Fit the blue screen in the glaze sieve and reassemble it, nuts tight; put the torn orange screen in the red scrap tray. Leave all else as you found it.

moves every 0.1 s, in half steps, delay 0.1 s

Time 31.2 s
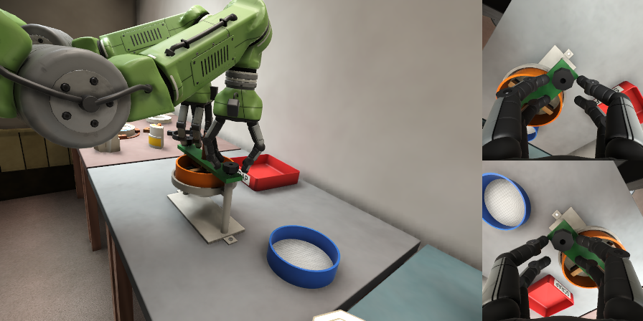C520 R500548372500600500402500518040t518472647i518528646m482527646r482472646e454513317 L474548405500600500527500596040t518528647i518472647m482473647r482528647e402505385

R511498488499606498500 L487498485500612500500e488504495
R510500487500604500500 L483500488500612500500e486504496
R509500485502604499500 L482498491500612500500e486506496
R504500483500606500500 L481498495500612500500e486506496
R502498483500606500500 L480500498500612500500e486504496
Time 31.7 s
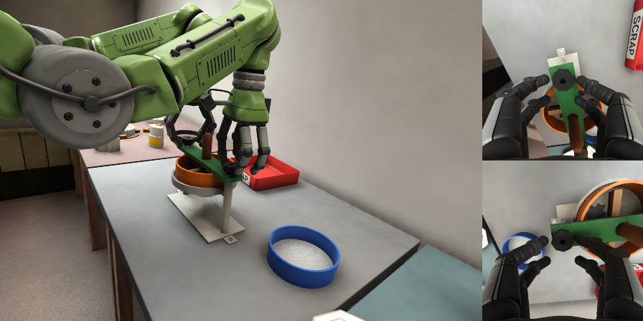C520 R503548369500600500458500591040t518472647i518528646m482527646r482472646e455513316 L471548402500600499596500528040t518528647i518472647m482473647r482528647e399506384

R499498483500606500500 L481500502500612500500e487502497
R496498483500606500500 L484500505500612500500e489504499
R492500484500606500500 L484498508500612500500e492504499
R490498485500606500500 L485498510500610500500e492500499
R486500486500606500500 L490500510500592500500e496500501
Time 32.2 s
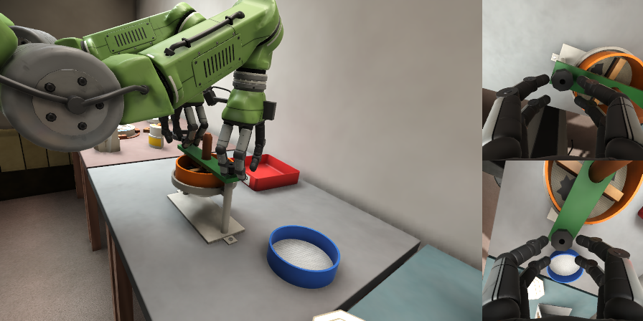C520 R503548365500600500550500587040t518472647i518528646m482527646r482472646e453513313 L467548403500600500575500434040t518528647i518472647m482473647r482528647e396507384

R486498489500602500500 L494500508500566500500e498498501
R486500493500584500500 L497500505500536500500
R489498496500562500500
R493500498500536500500
hold
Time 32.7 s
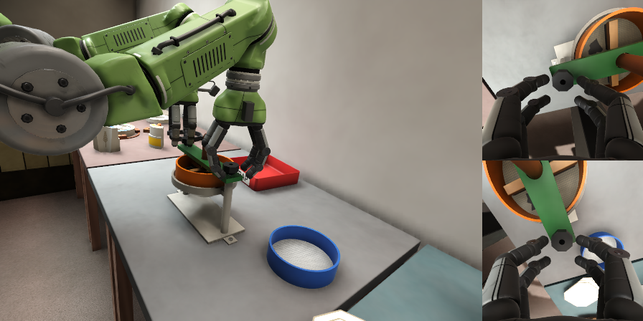C520 R500548363500600500597500524040t518472647i518528646m482527646r482472646e450513311 L465548405500600500533500405040t518528647i518472647m482473647r482528647e395507384

hold
hold
R497498500500498500500t500506500i500495500m500495500r500505500 Lt500494500i500506500m500506500r500494500
Rt500512500i500489500m500489500r500511500 L497498497500498500500t500488500i500512500m500511500r500489500
R499500498500496500500t500509499i500492500m500492500r500508500e500492500 Lt500497499i500505499m500505499r500495499
R499500498t500505498i500493498m500493498r500507498 L497500500500496500500t500491497i500514496m500513496r500487496
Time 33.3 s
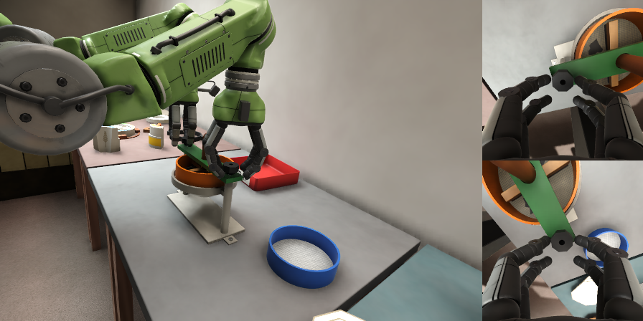C520 R499548363500600500598500519031t518477647i518524646m482523646r482476647e450513311 L465548405499600500533500406030t518523647i518477647m482477647r482523647e395507384

R499500498500496500500t500511495i500485494m500487494r500513494 Lt500486494i500523491m500520492r500480492
R499500498500494500500t500518492i500476489m500479490r500521490 L499498498502494499500t500482493i500526489m500523490r500477490
R502498499500480500500 L501498494502480499500m500515493r500485493
R506498501500460500500t500520493i500474490m500487495r500513495 L501498492500460500500t501480493i500526489m500511496r500489496
R510498502500430500500t500519493m500491497r500510497 L504498489500430500500
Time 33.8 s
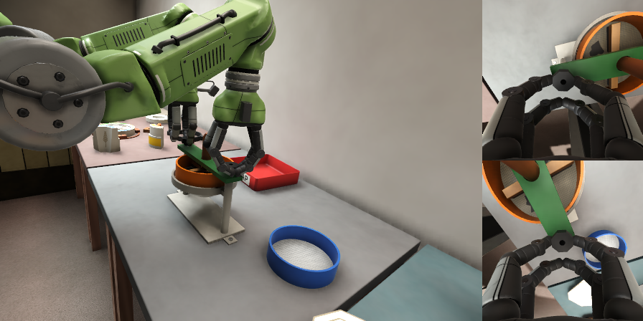C520 R500548363499600500596500526025t519480646i518521646m482506640r482494640e450512311 L465548405500600500540500409025t518521646i518480646m482494641r482506641e395507384

R512498505502404499500 L510498487500406500500
R513498510502392499500 L511498488500394500500
R510498512502390499500 L514498491500392500500
R507498515500392500500 L516498495500392500500
R503498516500390500500 L516498497500390500500
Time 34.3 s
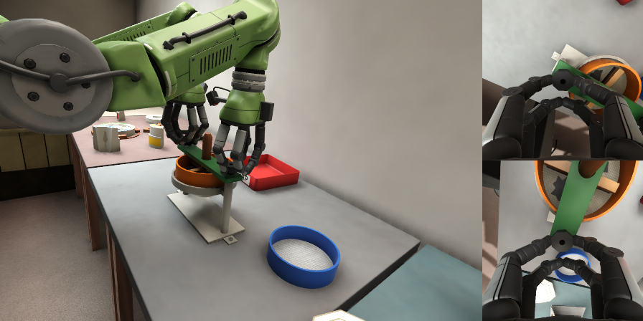C520 R503548365500600500546500589025t519480646i518520646m482506641r482495642e452508312 L468548402500600500594500466025t519520646i518480646m482495642r482506642e398511384

R500498516502392499500 L516498500500392500500
R497498515502390499500e502494506 L514498504500392500500
R494498515502390499500e502500509 L514498507500392500500
R490498513500390500500e501498507 L513498510500390500500
R487498513500390500500e498498504 L509498511500390500500
